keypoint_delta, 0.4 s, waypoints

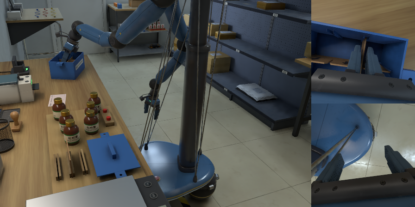R -11 938 1693, -10 99 -4, -66 -4 75, 94. L -535 544 1638, -46 89 2, 4 0 100, 16. Base. Camera 1465, 1 45 89, 100 -2 0

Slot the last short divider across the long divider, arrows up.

R500500500 L500487500 B500500500
